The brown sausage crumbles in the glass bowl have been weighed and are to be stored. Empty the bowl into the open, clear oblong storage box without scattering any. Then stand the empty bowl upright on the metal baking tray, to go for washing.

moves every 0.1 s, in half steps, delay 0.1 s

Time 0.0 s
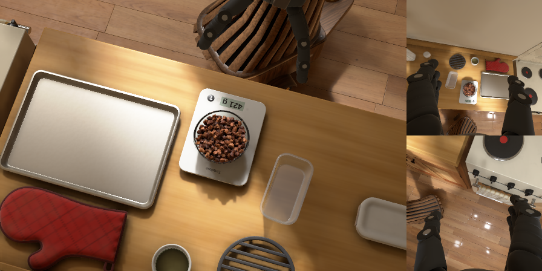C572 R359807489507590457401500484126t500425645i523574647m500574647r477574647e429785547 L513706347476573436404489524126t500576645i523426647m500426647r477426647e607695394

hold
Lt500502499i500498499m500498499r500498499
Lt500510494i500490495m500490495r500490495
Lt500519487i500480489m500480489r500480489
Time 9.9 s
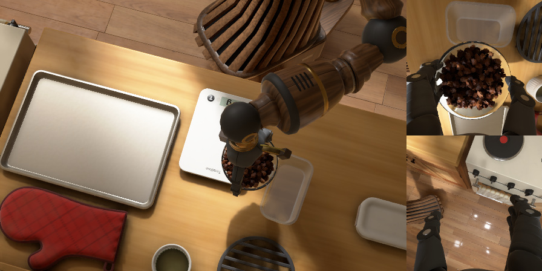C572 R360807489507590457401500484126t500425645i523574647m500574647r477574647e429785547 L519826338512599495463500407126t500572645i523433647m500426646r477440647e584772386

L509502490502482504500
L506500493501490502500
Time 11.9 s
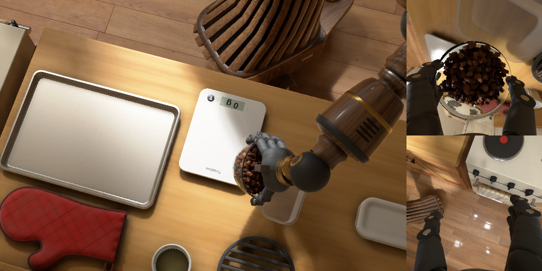C572 R360807489507590457401500484126t500425645i523574647m500574647r477574647e429785547 L524828334465590526492525404126t500573645i523434647m500426646r477441647e596748381

L507494497506498513500
L506496499505498511500
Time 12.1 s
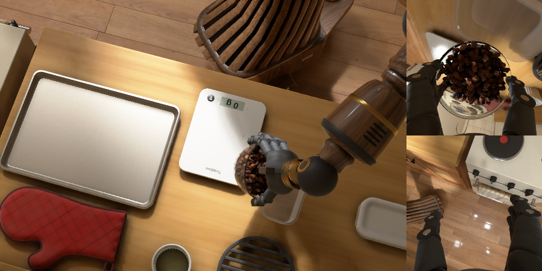C572 R360807489507590457401500484126t500425645i523574647m500574647r477574647e429785547 L525828333461587528491527404126t500573645i523434647m500426646r477441647e596746381

L506494499502500510500
L505494498502500510500t500470506m500512504
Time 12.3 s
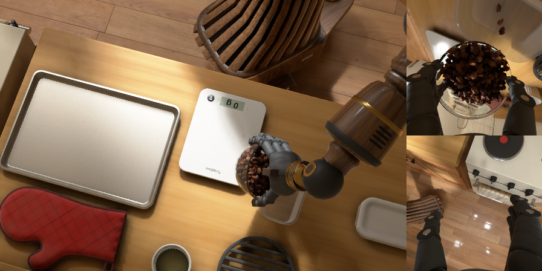C572 R360807489507590457401500484126t500425645i523574647m500574647r477574647e429785547 L525828333457585529490528404126t500573645i523434647m500426646r477441647e597746381

L505494498503500512500
L504496500505500511500
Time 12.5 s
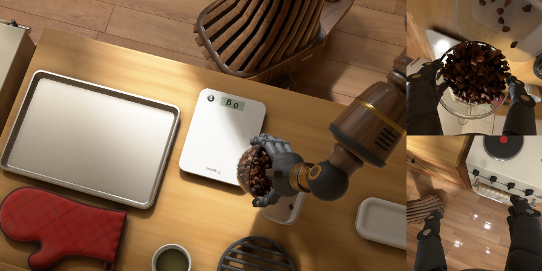C572 R360807489507590457401500484126t500425645i523574647m500574647r477574647e429785547 L526827333454583530489528405126t500573645i523434647m500426646r477441647e597745381

L504496498504500509500
L504498500502500510500
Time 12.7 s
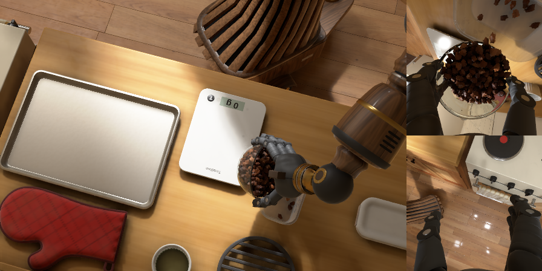C572 R360807489507590457401500484126t500425645i523574647m500574647r477574647e429785547 L526827333450581532488530405126t500573644i523434647m500427646r477441647e597746381

L504496500503500512500
L504496500503500512500
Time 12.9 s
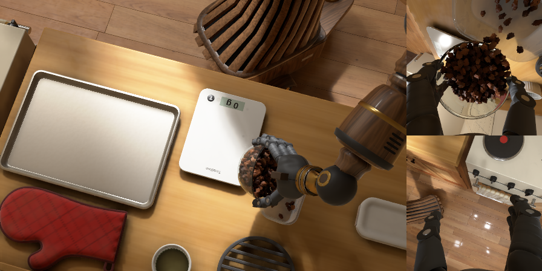C572 R360807489507590457401500484126t500425645i523574647m500574647r477574647e429785547 L527827332447579532487530405126t500573644i523434647m500427646r477441647e597747382

L504496498502500510500
L505496498502500510500
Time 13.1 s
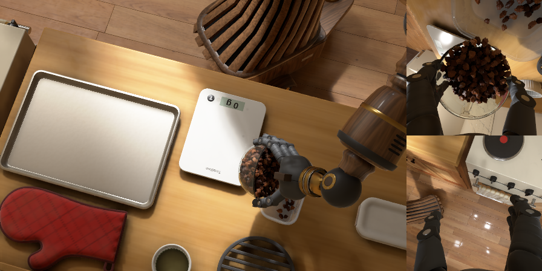C572 R360807489507590457401500484126t500425645i523574647m500574647r477574647e429785547 L527827332444576533486530406126t500574644i523434647m500427646r477441647e597748382

L505496498503500512500
L508498499503500512500
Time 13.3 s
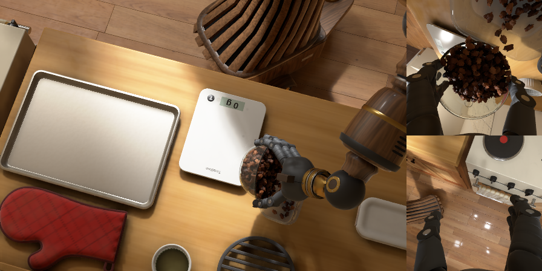C572 R360807489507590457401500484126t500425645i523574647m500574647r477574647e429785547 L527827332441573534484531406126t500574644i523434647m500427646r477441647e597750383

L506496499502500510500
L506496499500498511500t500463505i500518503m500516505r500517501
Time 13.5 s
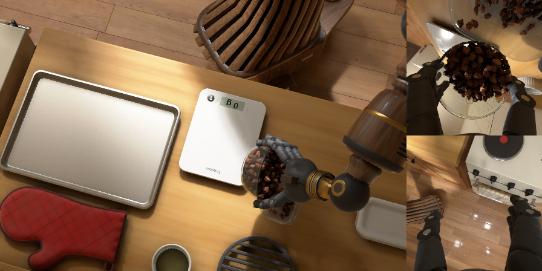C572 R360807489507590457401500484126t500425645i523574647m500574647r477574647e429785547 L528827332438570535483531407126t500574644i523434647m500427646r477441647e597752383

L506496499501498513500
L508496499502500510500
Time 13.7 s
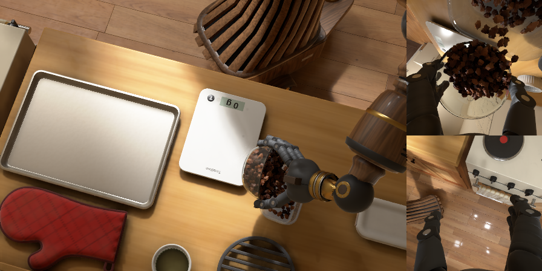C572 R360807489507590457401500484126t500425645i523574647m500574647r477574647e429785547 L529826332435567535482531406126t500573644i523434647m500427646r477441647e598752383

L506496499502500510500
L505496498500500511500
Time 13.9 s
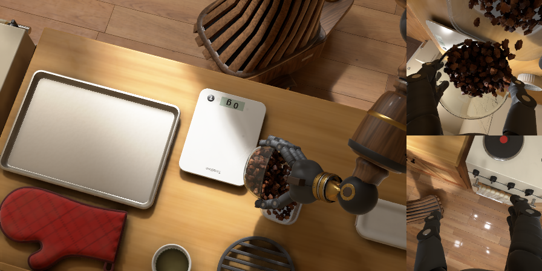C572 R360807489507590457401500484126t500425645i523574647m500574647r477574647e429785547 L529826331432565535481531407126t500573644i523434647m500427646r477440647e598754384

L506498499501500513500
L508498499501500513500
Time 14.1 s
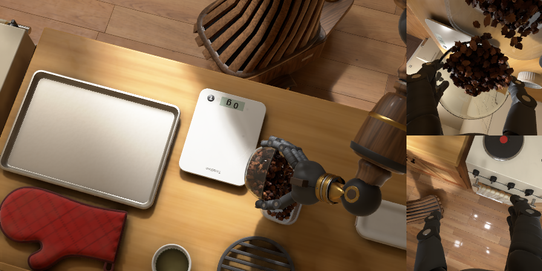C572 R360807489507590457401500484126t500425645i523574647m500574647r477574647e429785547 L530826331430561535480530407126t500572644i523434647m500427646r477440647e597755384

L507496497500500511500
L505496498500500511500
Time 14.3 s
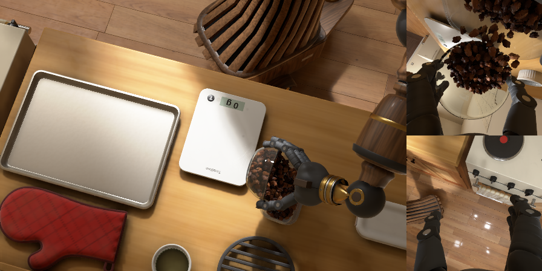C572 R360807489507590457401500484126t500425645i523574647m500574647r477574647e429785547 L530826331427558536478530407126t500572644i523434647m500427646r477440647e597757385

L506498499500500511500
L508498499499498512500
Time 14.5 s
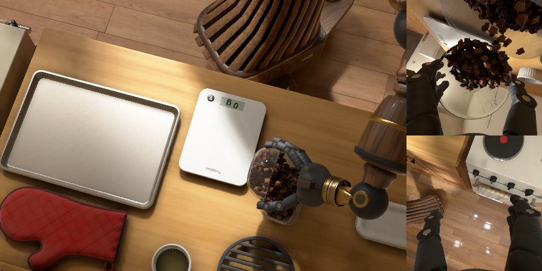C572 R360807489507590457401500484126t500425645i523574647m500574647r477574647e429785547 L531826330424555536477529407126t500572644i523434647m500427646r477440647e596759385

L508498499499498513500
L508498499501500513500
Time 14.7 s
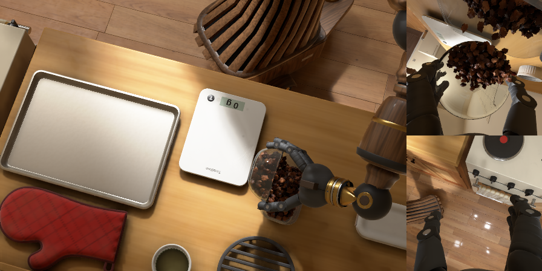C572 R360807489507590457401500484126t500425645i523574647m500574647r477574647e429785547 L532826330422552535477528407126t500572644i523434647m500427646r477440647e596760386

L508496499500500511500
L506498499499498512500
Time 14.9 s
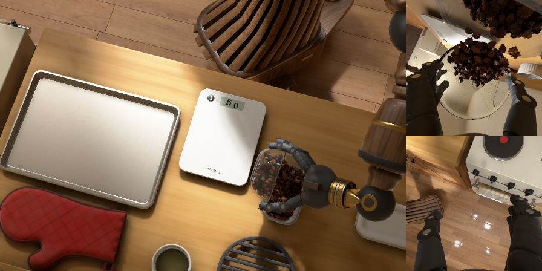C572 R360807489507590457401500484126t500425645i523574647m500574647r477574647e429785547 L533826330420548535475527407126t500572644i523434647m500427646r477440647e595763386

L508498499499498512500
L509498500499500512500
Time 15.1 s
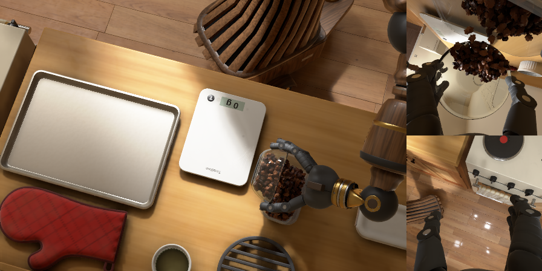C572 R360807489507590457401500484126t500425645i523574647m500574647r477574647e429785547 L533826330417544534475525407126t500572644i523434647m500427646r477440647e595764387

L510498502499500513500
L511498504499498513500
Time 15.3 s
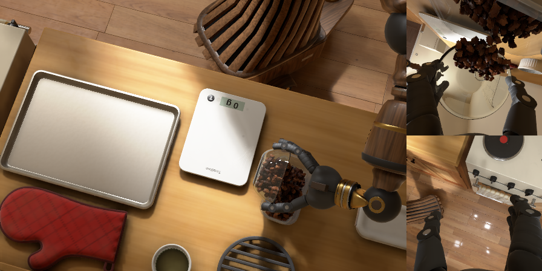C572 R360807489507590457401500484126t500425645i523574647m500574647r477574647e429785547 L534825329415541534474524407126t500572644i523434647m500427646r477440647e594765387

L511498506498498514500
L514496507498498516500
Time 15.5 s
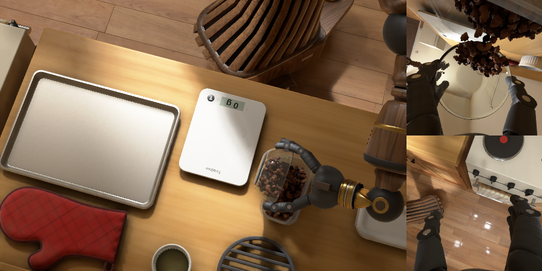C572 R360807489507590457401500484126t500425645i523574647m500574647r477574647e429785547 L535825330413536533473522406126t500572644i523434647m500427646r477440647e594767387

L514494507499498518500
L517492508497496519500
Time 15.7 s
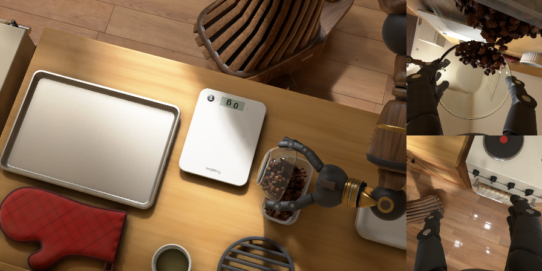C572 R360807489507590457401500484126t500425645i523574647m500574647r477574647e429785547 L537825330411531533473520406126t500572644i523434647m500427646r477440647e594768388

L519492509496496521500
L524490509495494522500
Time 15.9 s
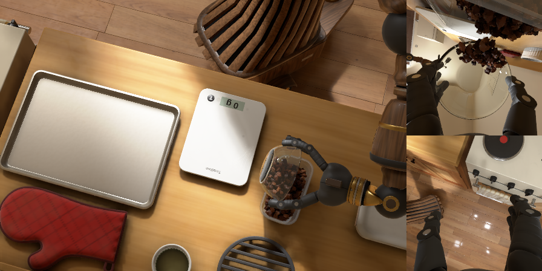C572 R360807489507590457401500484126t500425645i523574647m500574647r477574647e429785547 L539824331408525531473517405126t500572644i523434647m500427646r477440647e594769389

L523490512494494525500
L525490511493492527500
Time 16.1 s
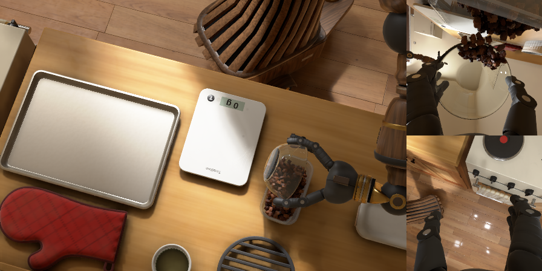C572 R360807489507590457401500484126t500425645i523574647m500574647r477574647e429785547 L541823332406517528474512404126t500572644i523434647m500427646r477440647e595770390

L522490510493492527500
L518490507495494522500
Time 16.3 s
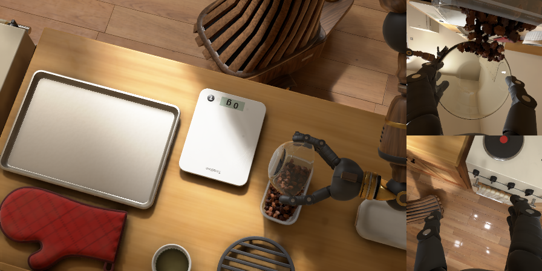C572 R360807489507590457401500484126t500425645i523574647m500574647r477574647e429785547 L544822333403508525476507403126t500572644i523434647m500427646r477440647e595772391

L513492505497494517500
L508496503498496510500
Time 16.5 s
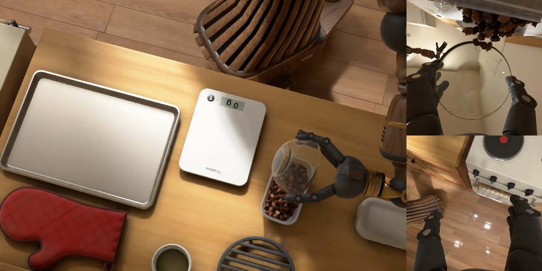C572 R360807489507590457401500484126t500425645i523574647m500574647r477574647e429785547 L545821333403502523477504403126t500572644i523434647m500426646r477440647e595774392

L502498504
hold
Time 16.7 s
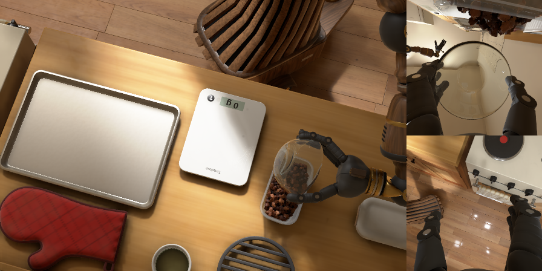C572 R360807489507590457401500484126t500425645i523574647m500574647r477574647e429785547 L546821333402498521479502402126t500572644i523434647m500426646r477440647e595775393

hold
hold
